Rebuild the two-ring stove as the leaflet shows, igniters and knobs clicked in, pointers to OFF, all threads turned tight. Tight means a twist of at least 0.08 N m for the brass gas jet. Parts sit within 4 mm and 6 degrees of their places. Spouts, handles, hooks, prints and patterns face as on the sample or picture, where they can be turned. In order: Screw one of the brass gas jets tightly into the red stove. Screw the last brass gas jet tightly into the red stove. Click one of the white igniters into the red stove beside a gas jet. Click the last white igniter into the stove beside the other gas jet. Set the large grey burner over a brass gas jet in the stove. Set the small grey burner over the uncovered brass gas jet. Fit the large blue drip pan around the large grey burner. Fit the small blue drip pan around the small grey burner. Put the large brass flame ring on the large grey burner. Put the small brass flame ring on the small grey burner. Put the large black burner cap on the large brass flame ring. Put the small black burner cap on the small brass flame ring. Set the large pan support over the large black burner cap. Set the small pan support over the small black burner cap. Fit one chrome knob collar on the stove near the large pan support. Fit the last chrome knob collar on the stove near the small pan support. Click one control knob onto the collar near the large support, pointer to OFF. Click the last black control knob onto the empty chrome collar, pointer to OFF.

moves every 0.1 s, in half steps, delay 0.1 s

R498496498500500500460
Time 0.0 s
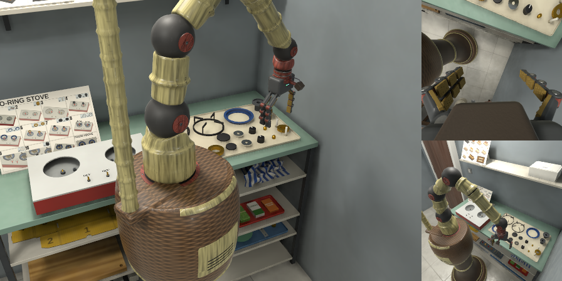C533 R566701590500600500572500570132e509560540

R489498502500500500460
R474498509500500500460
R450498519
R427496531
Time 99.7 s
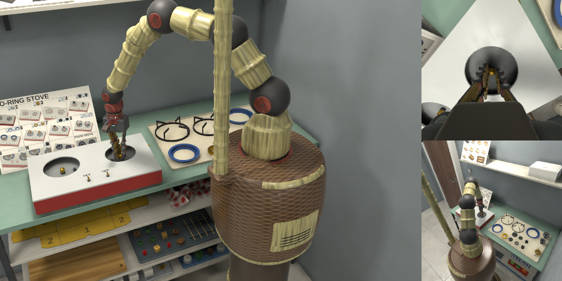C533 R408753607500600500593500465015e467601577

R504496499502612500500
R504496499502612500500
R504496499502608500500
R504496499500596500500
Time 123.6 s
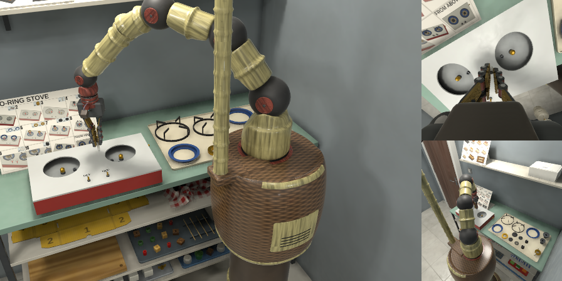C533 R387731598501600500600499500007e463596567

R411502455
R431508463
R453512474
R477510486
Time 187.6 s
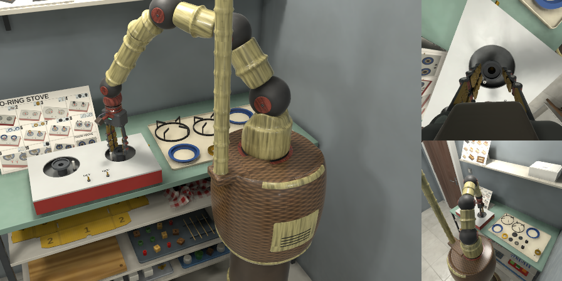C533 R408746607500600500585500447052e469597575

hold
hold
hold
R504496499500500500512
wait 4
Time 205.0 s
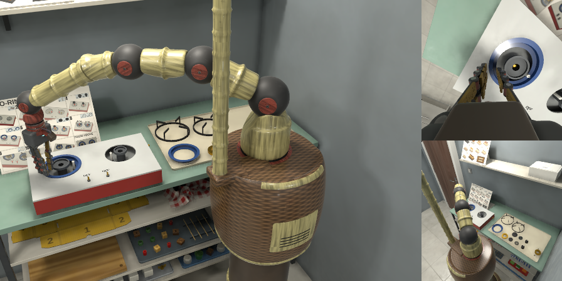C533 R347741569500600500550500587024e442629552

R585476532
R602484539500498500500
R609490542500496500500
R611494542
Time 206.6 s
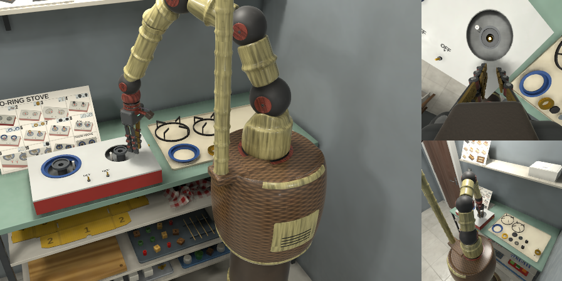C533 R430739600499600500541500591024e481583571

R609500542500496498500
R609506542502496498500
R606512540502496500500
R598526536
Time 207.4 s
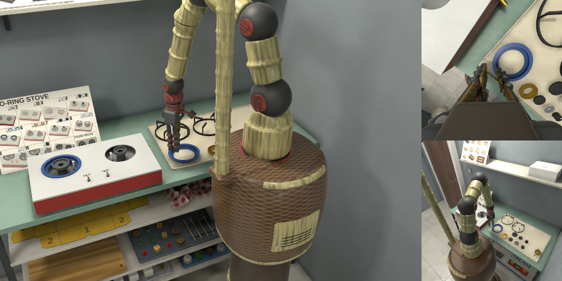C533 R466748615499600500538501593024e497582585

R506516499
hold
hold
hold
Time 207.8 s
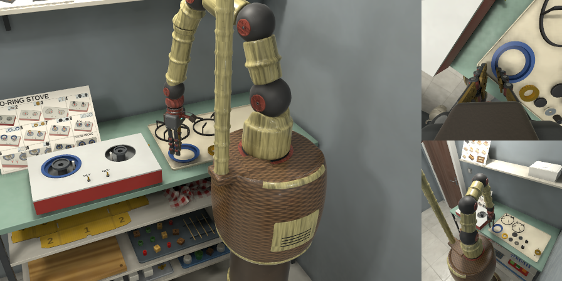C533 R467752615500600500537500593024e495586587

hold
hold
R502498500
R502498500
R500500500
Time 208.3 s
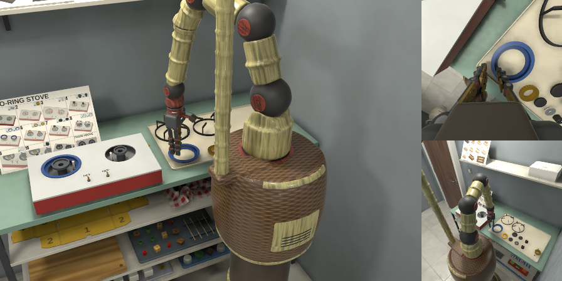C533 R467752615500600500537500593024e495586587

hold
hold
hold
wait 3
R504512501498500500504
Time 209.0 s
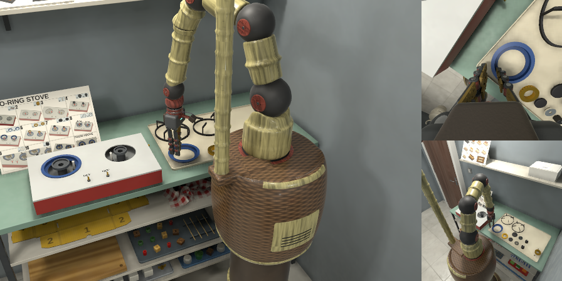C533 R466752615500600500537500593024e495586587

R507526503
R506540501
R504542499
R502536500
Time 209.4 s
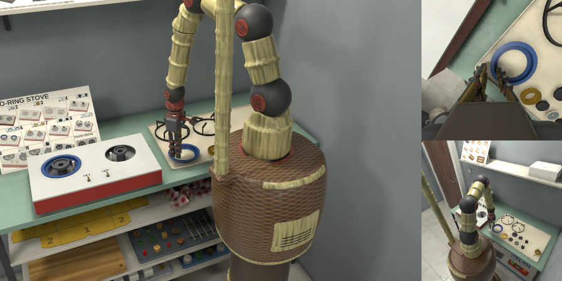C533 R467757616500600499537501593026e493590589

R504526497
R504516497
R504508497
R502502500
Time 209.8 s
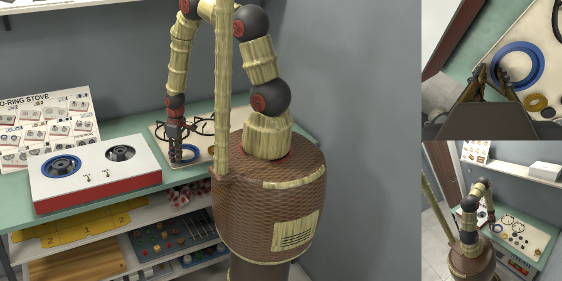C533 R467763615500600499537501593028e491595592

hold
hold
R502496500500500500479
hold
hold
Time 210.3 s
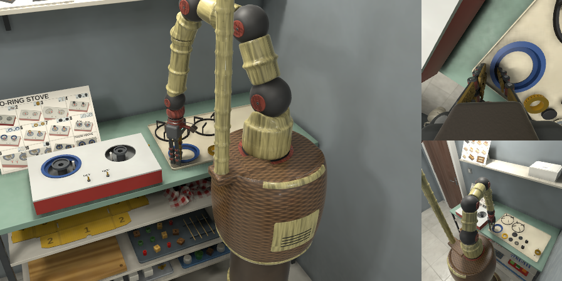C533 R467764615500600499537501593028e491596592

hold
hold
hold
hold
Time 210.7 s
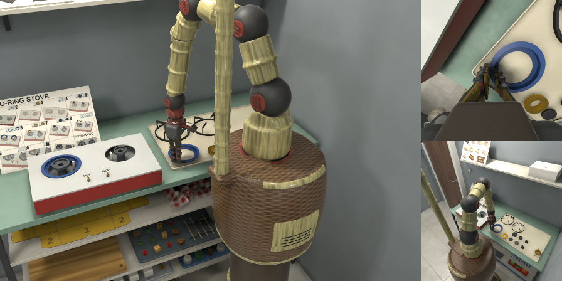C533 R467764616500600499537501593011e491596592

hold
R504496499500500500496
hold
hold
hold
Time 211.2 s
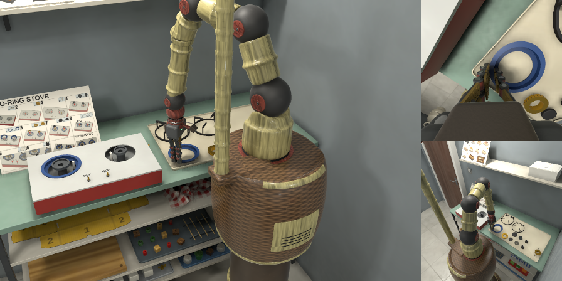C533 R467764615500600499537501593010e491596592

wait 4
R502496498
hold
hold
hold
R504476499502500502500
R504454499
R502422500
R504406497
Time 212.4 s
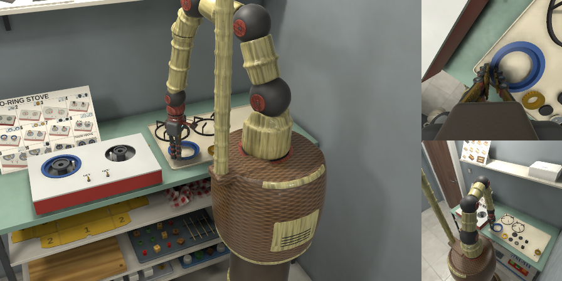C533 R467759615499600500537500593011e492592590

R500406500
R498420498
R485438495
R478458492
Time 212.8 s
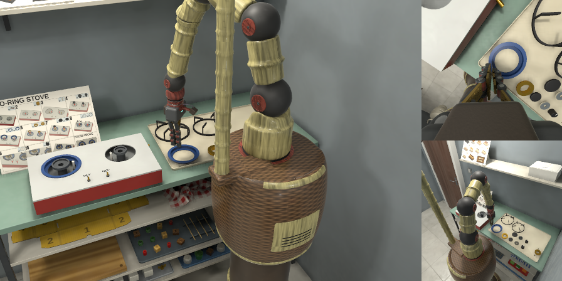C533 R467742615499600501537500593003e499579583

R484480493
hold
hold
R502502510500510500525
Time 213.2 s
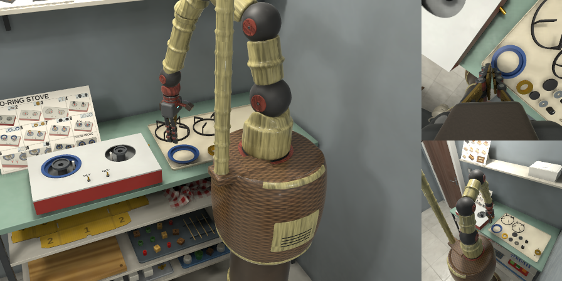C533 R464738614500600500537500593003e500576580

R499508518500522500500
R496510521500532500500
R497508519500536500500
R498506514500540500500
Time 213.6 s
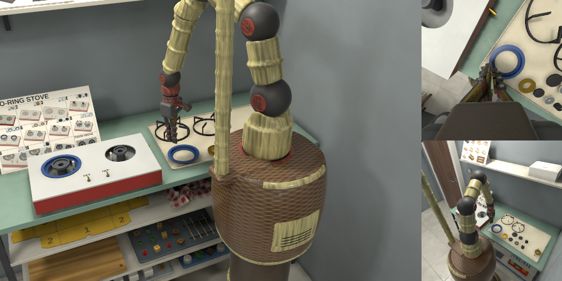C533 R463740617500600500549500587003e498578583

R500506514500540500500
R498504514500540500500
R498504514500540500500
R498504513500540500500
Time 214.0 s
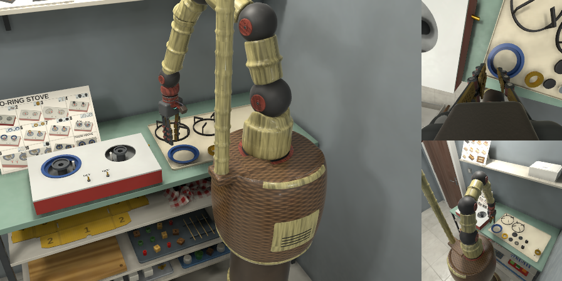C533 R462742621500600500573500568028e497581585

R500506512500540500500
R500506514502540502500
R500506514502538500500
R500504512500538500500
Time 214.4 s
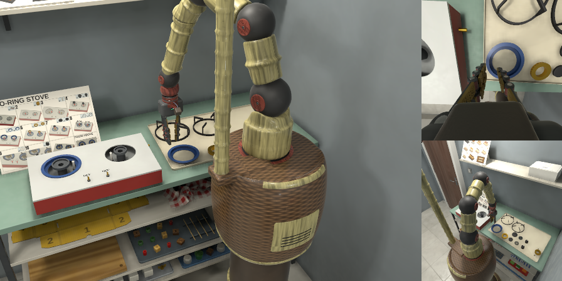C533 R462744624500600500589500545028e497582587

R498504513500540500500
R498506513500540500500
R498506514500540500500
R500506514500540502500
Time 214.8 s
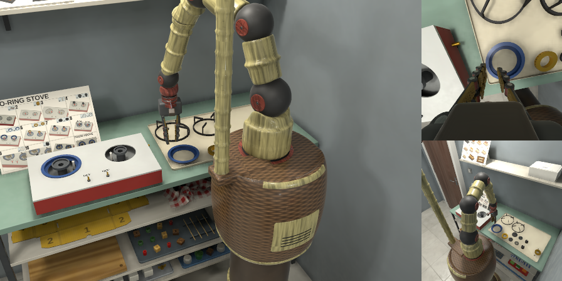C533 R461746627500600500598500519028e496584589

R500504514502540502500
R500504512502538500500
R498504513500538500500
R498506513500540500500
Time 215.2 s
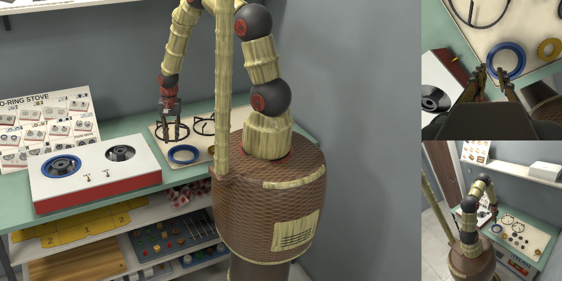C533 R460747630500600500600500491028e495586591

R498506514500540500500
R498504514500540500500
R498504514500540500500
R499506516502538500500
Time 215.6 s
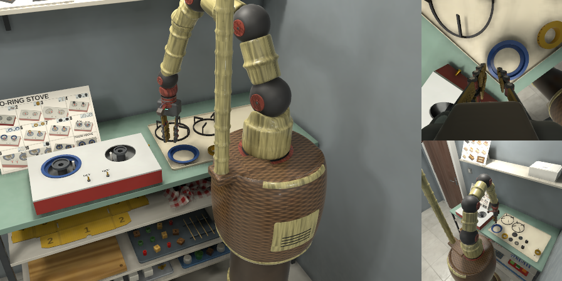C533 R459749633500600499593500463028e495589594

R499508518502534500500
R499508516500522502500
R500504512500510502500
R501500506
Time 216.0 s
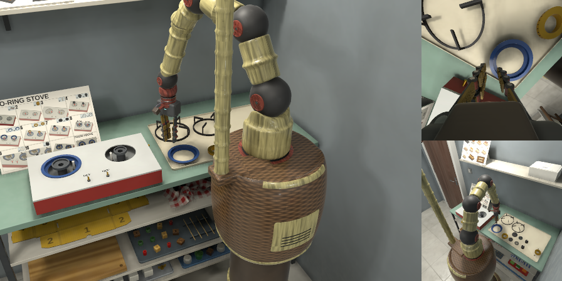C533 R459751636500600500584500446028e494591596

hold
R502496498500500500500
hold
hold
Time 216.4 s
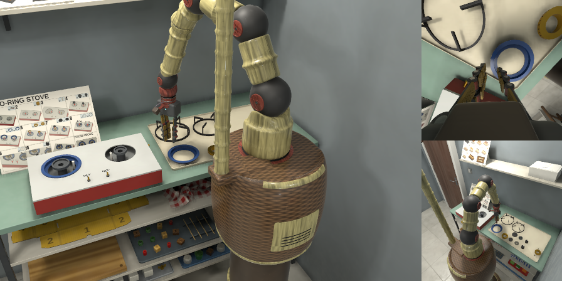C533 R458751637500600500584500445028e494592596

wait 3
R506512501
R509530505
R509546503
R502546502
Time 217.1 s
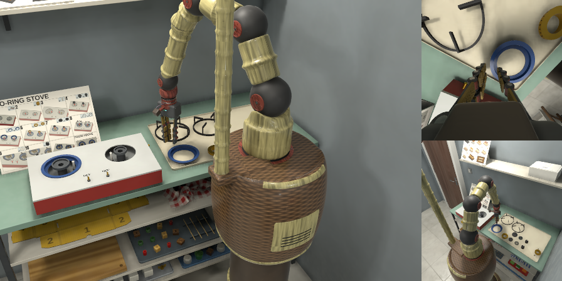C533 R459754637500600500584500445028e493594598

R502540498
R502528500
R504518497
R504510499
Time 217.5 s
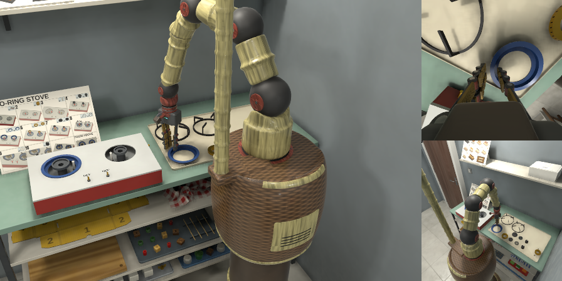C533 R459763638500600500584500445028e491601601

hold
hold
hold
R502496498500500500479
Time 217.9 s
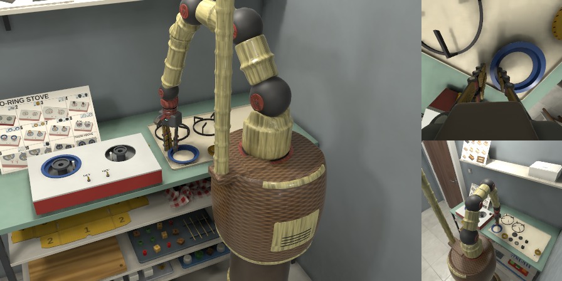C533 R459765638500600500584500445028e490602601

hold
hold
hold
hold
hold
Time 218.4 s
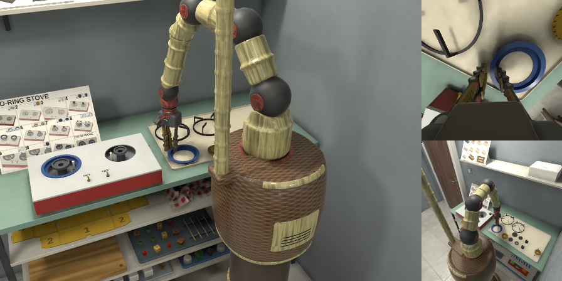C533 R459765638500600500584500445025e490602601

hold
hold
hold
hold
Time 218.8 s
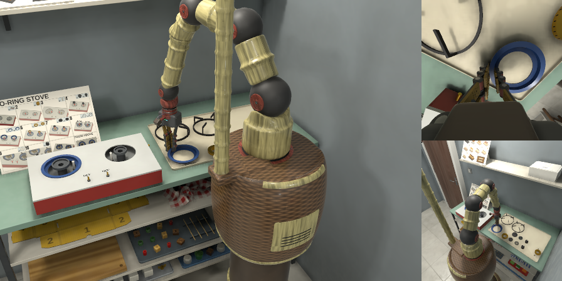C533 R459765637500600500584500445011e490602601

hold
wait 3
R504478499
R504458499502500502500
R502430500
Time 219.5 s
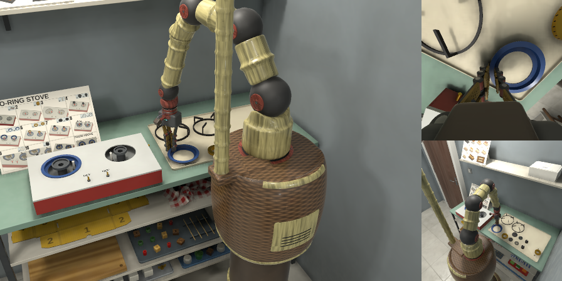C533 R459764637500600500584500445011e491602601

R504414497
R502406500
R502414498
R493434495
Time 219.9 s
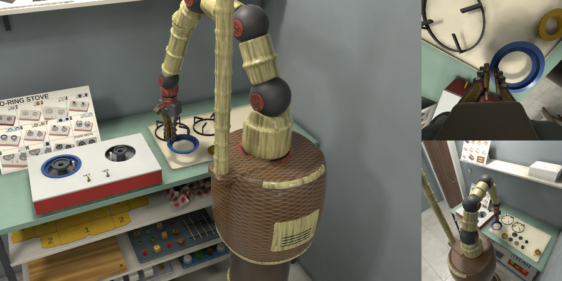C533 R459749638499600501584502445011e495590596

R482450491
R458462483500496498500
R432466473500494500500
R413474464500490500500
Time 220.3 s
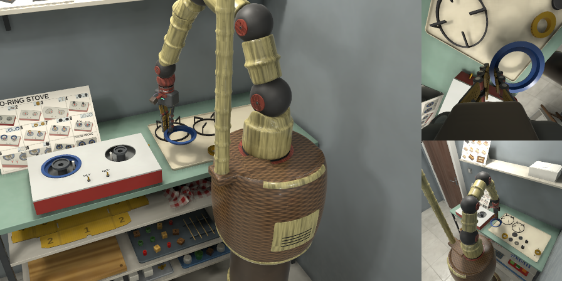C533 R455738636500600501584501446011e496583591

R404478460498488500500
R399480459498488500500
R399484459498488500500
R399486459500486502500
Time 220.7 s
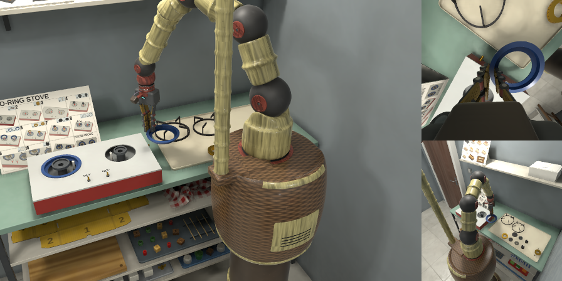C533 R436734628501600500588500452011e487584585

R399486459500486502500
R399486459500486502500
R399488459498488502500
R404494462498490502500
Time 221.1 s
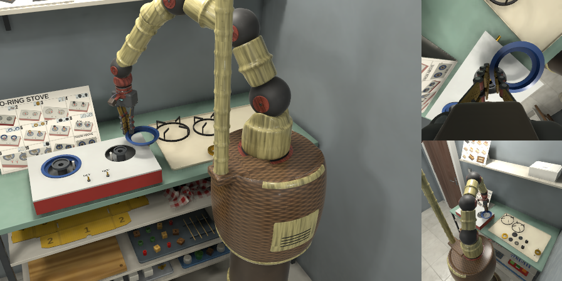C533 R415732620500600501592500460011e477588579

R413498464500492502500
R434504473
R456510479
R480510489
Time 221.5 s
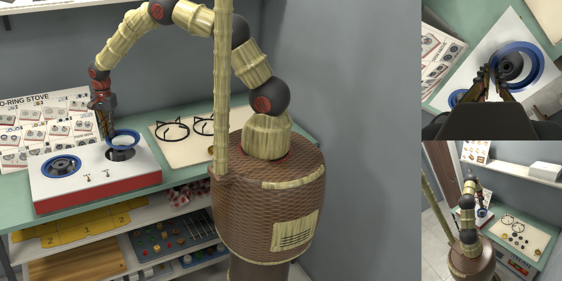C533 R398732614500600501594500466011e468595576

R493506497
hold
hold
R504496497
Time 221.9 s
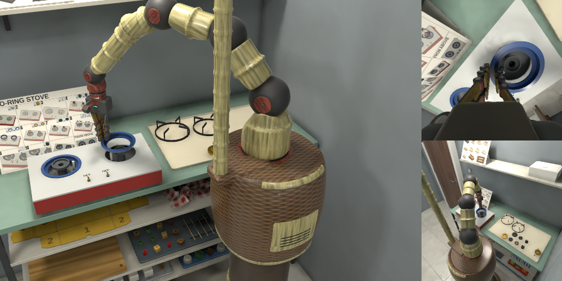C533 R393735612499600501594501466011e466597575

hold
hold
hold
hold
